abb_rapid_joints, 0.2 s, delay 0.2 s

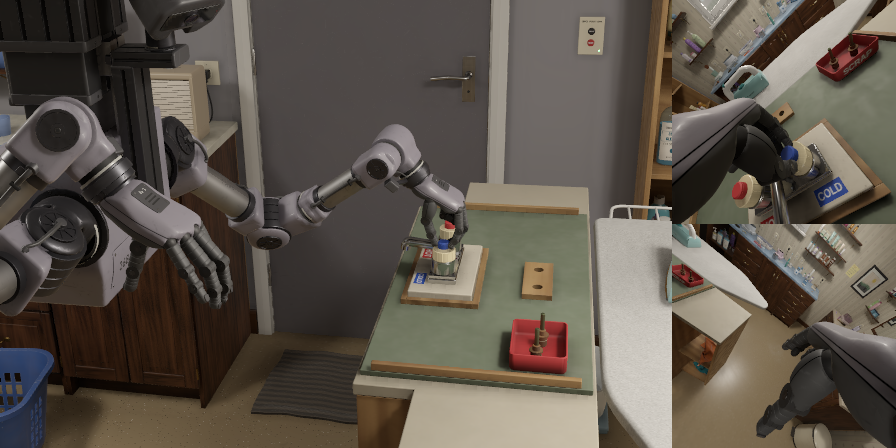R joints 50 96 120 -79 98 -150, 305 -370 416, 0 0 -100, 100 0 0, 96, tips 15 -12 123, 26 105 124, 5 106 125, -16 106 122, -40 102 103. L joints 21 39 111 36 -91 10, 536 443 121, 0 4 -100, -100 2 0, 15, tips 15 -29 124, 22 -61 125, 5 -57 126, -12 -42 56, -28 -39 51. Torso joints 674. Base. Camera 728 -1313 927, -21 89 -40, 98 21 -4
T_ROB_R: MoveAbsJ [49.9,95.8,119.7,-78.6,98.3,-150.1], vmax, fine, tool0;
T_ROB_R: g_MoveTo 96.0;
T_ROB_R: Set_thumb [15.0,-12.0,123.1];
T_ROB_R: Set_index [25.9,105.4,124.4];
T_ROB_R: Set_middle [5.0,106.3,125.3];
T_ROB_R: Set_ring [-16.1,106.2,121.7];
T_ROB_R: Set_little [-39.7,102.0,103.2];
T_ROB_L: MoveAbsJ [21.3,39.5,110.7,36.4,-90.6,10.5], vmax, fine, tool0;
T_ROB_L: g_MoveTo 15.4;
T_ROB_L: Set_thumb [15.1,-28.5,124.4];
T_ROB_L: Set_index [21.6,-60.5,125.5];
T_ROB_L: Set_middle [5.0,-57.3,125.6];
T_ROB_L: Set_ring [-11.7,-42.3,56.1];
T_ROB_L: Set_little [-27.6,-39.3,51.4];
Set_torso [674.0];
Set_base [0.0,0.0,0.0];

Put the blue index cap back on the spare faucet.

T_ROB_L: g_MoveTo 17.6;
T_ROB_L: Set_thumb [15.1,-27.6,124.4];
T_ROB_L: Set_index [21.7,-61.8,125.6];
T_ROB_L: Set_middle [5.0,-58.6,125.8];
T_ROB_L: Set_ring [-11.5,-42.1,56.1];
T_ROB_L: Set_little [-27.3,-39.2,51.8];
Set_base [0.0,-0.1,0.0];
